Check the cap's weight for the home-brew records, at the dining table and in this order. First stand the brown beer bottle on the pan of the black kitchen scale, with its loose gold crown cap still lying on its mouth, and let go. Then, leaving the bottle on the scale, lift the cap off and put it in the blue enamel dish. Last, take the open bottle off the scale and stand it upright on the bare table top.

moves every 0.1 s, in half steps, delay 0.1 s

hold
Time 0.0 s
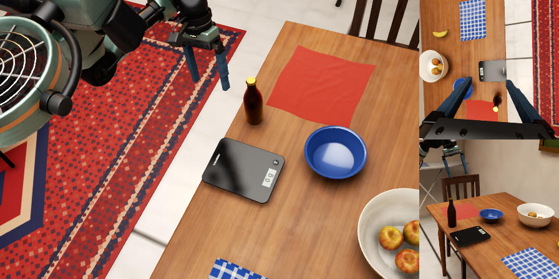C559 R471704405505595468419523554080e451695478

R504508505499494502500e489500512
R500500500500500500500e499502502
hold
hold
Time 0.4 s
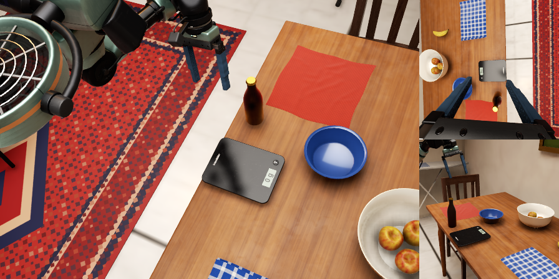C559 R471704405505595468419523554080e450695478

hold
hold
R500502500
R504516498e493502507
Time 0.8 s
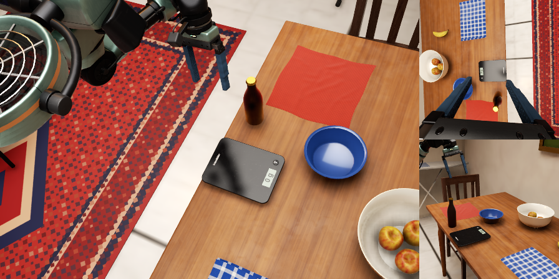C559 R471704405505595468419523554080e451695478

R509534497e479500520
R517552500500496500500
R521566505497492501500e461506532
R523564513493482503500
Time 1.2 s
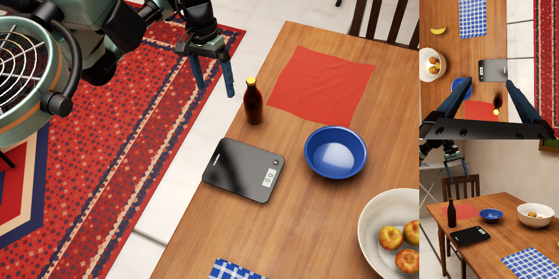C559 R474713405505595468418523553080e448697481

R521550522492472504500e452516535
R521540526489466505500
R518534530489464505500
R517528529491466506500
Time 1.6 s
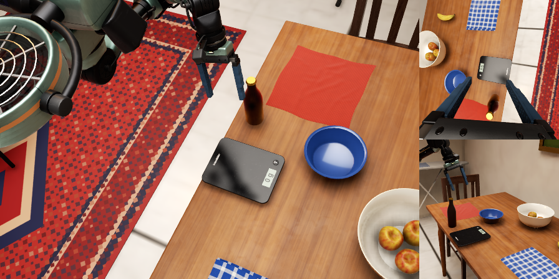C559 R479724410510592463408522532080e438701488

R518524530491466506500
R517524531489466505500
R516522530489466505500
R516522530491466506500
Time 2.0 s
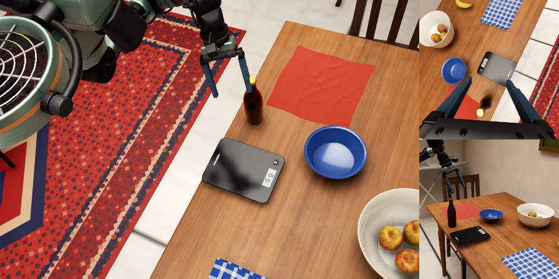C559 R483730417517590459402519502080e427710492

R516522530492466504500e464518509
R517522529491468506500
R514520529491468506500
R516522530491466506500
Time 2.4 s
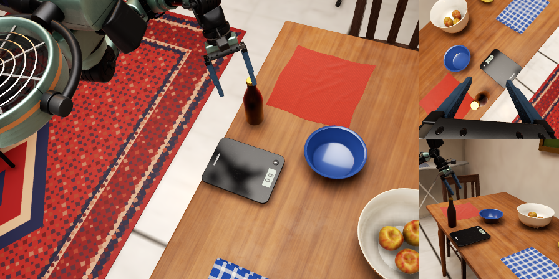C559 R486735423522588458403515479080e422713493

R517522531489466505500
R516524533489466505500
R518524534492466504500
R519526535492466504500e477532491
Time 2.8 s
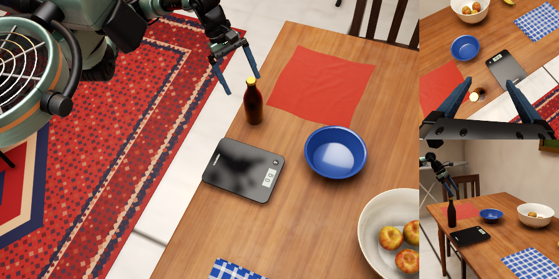C559 R490740430530585458412508454080e415719493

R520528538491466506500e477534491
R520530541491470506500e477526494
R519530542492474504500e479520495
R516524533
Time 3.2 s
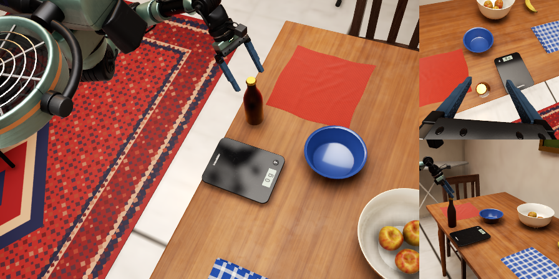C559 R494746439537584460425501433080e410726492

R510516521500496500500
R505508511
R501502503
hold
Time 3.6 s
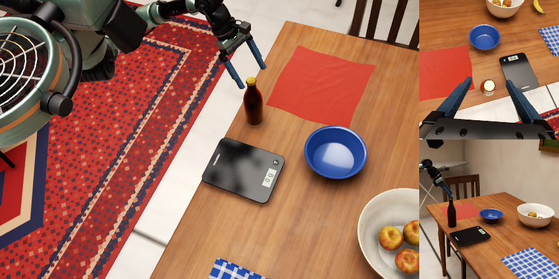C559 R496749443538584461428500430080e408728491

hold
R500516500
R499536497
R499562497
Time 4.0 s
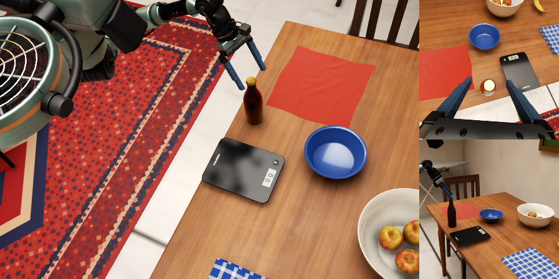C559 R496753443538584461428500430080e407730490

R499580497e476538479
R498590499e474538477
R500588500e475538476
R500576500e481532478
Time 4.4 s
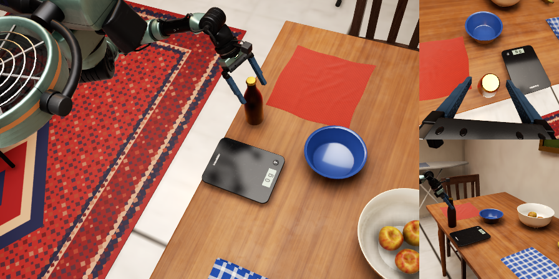C559 R496770442538584461428500430080e403737486

R500560500e487522484
R500542500
R499526502
R500512500
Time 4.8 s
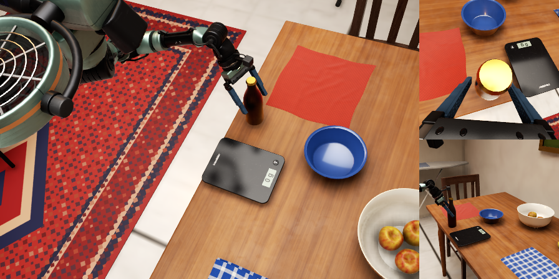C559 R496782442538584461428500430080e399743482

R500504500
hold
R500500500500500500466
hold
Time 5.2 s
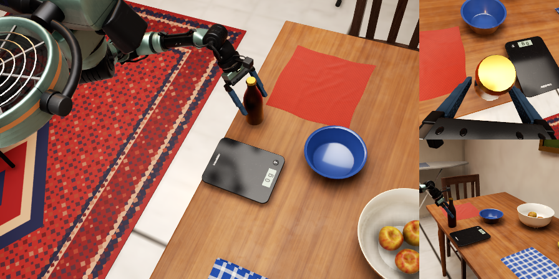C559 R496782442538584461428500430080e399743482

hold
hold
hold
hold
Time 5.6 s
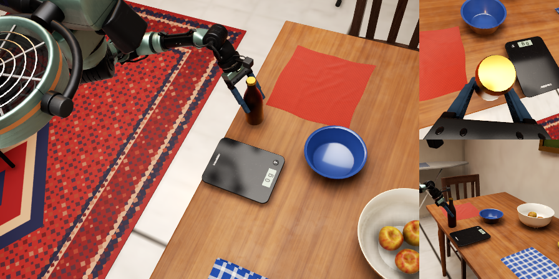C559 R496782442538584461428500430058e399743482

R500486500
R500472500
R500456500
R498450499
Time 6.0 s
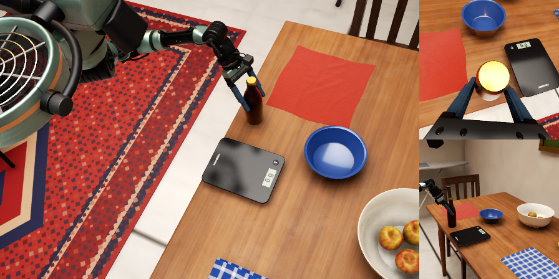C559 R496778442538584461428500430059e400742483

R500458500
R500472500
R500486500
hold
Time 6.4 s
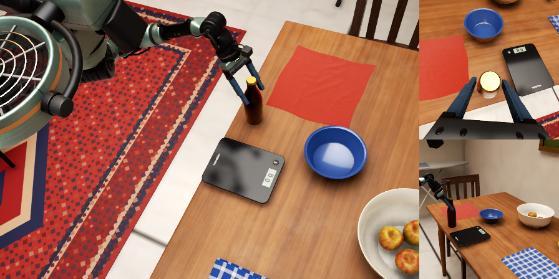C559 R496770442538584461428500430059e402739485

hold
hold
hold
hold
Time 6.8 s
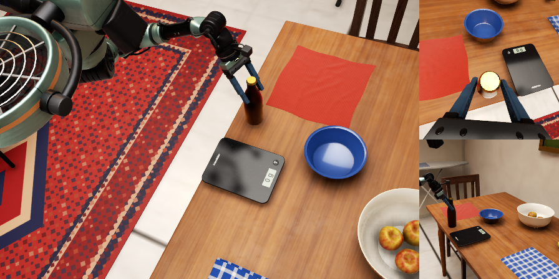C559 R496770442538584461428500430047e402739485

R500500500500500500533
hold
hold
hold
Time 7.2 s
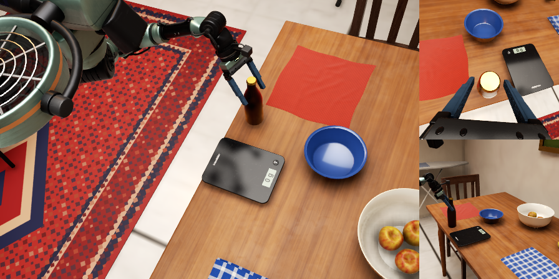C559 R496770442538584461428500430075e402739485

hold
hold
R500506500
R500520500
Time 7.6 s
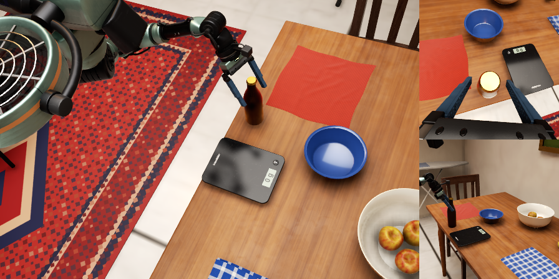C559 R496771442538584461428500430080e402739485

R500534500e492506494
R500544500
R499544502
R500534500
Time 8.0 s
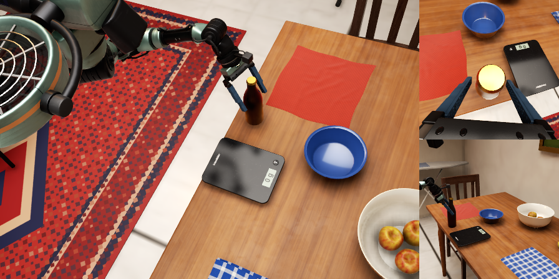C559 R496778442538584461428500430080e400741483

R500522500
hold
hold
R502500501500500500466
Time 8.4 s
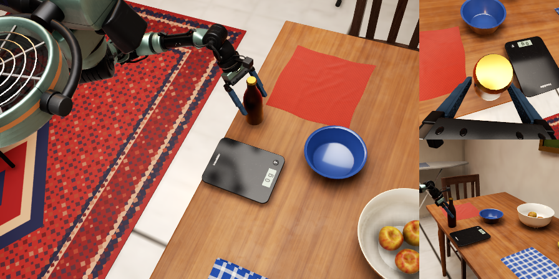C559 R496782442538584461428500430080e399743481

hold
R500500500
hold
hold
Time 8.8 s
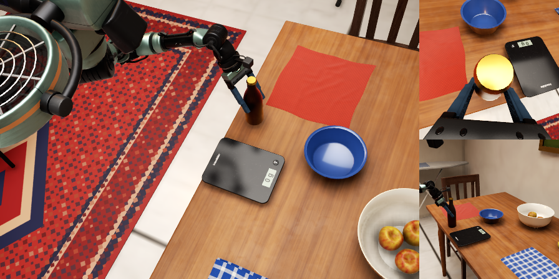C559 R496782442538584461428500431058e399743481

hold
R500488500
R500474500
R500454500
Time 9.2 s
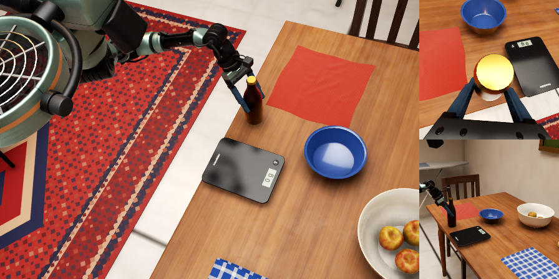C559 R496781442538584461428500430058e399743482

R498444499500500500500
R500452500
R500468500e506484512
R500482500e502490508
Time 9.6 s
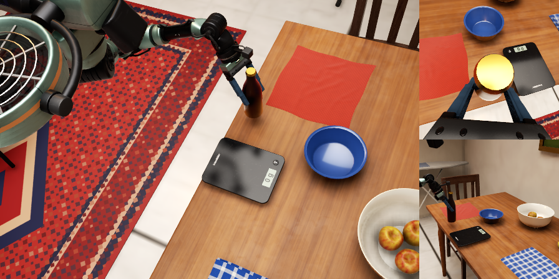C559 R496772442538584461428500430058e402740484

Re499496504
hold
hold
R495498487500504500500
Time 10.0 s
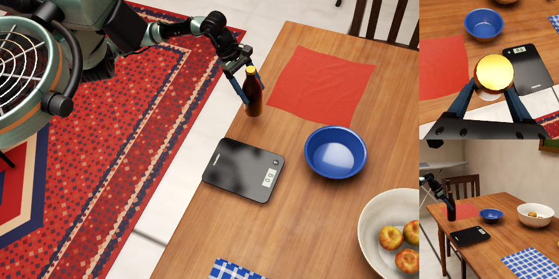C559 R496770442538584461428500430058e402738485

R487498469500508500500
R480496448500516500500
R474496431498526499500
R472498425498532499500e521498498
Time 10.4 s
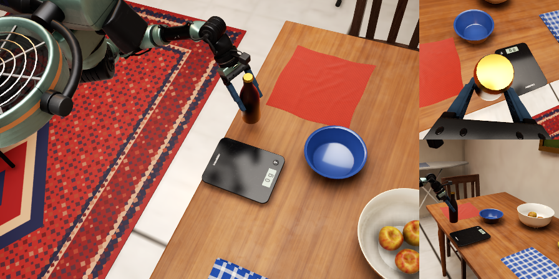C559 R492770432533584456420500440058e404740484

R471498422500534500500e527494499
R471496422500534500500e534496497
R471496422500534500500e538500494
R468498420500534500500e540502491
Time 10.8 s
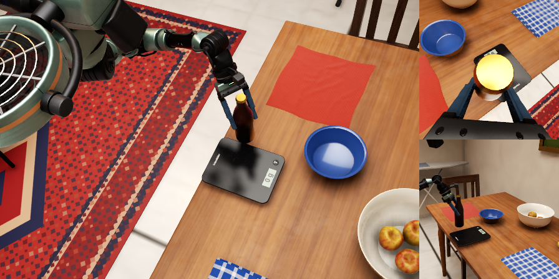C559 R487770416522584450409500460058e409739484

R468500420498532499500e541504487
R474510429498520499500e530510484
R480520445500510500500e517514482
R487524467e505514486
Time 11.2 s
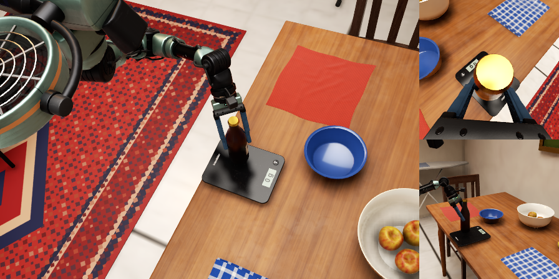C559 R480773400512584447402500478058e417740481

R494524484e496510492
R498518496
R497510501
R499504502
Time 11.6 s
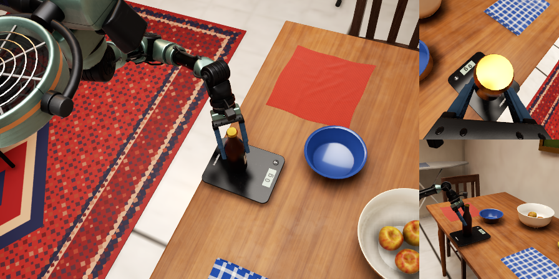C559 R479778396511584447402500479058e417743479

hold
hold
R502502501
R500504500
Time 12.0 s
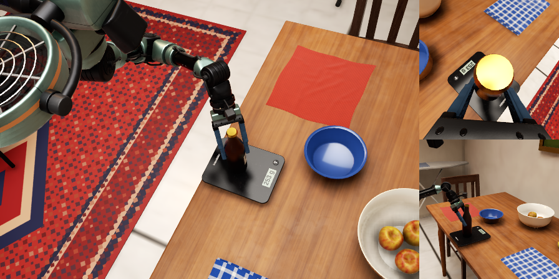C559 R479778396511584447402500479058e417743479

hold
R500508500500500500522
hold
hold
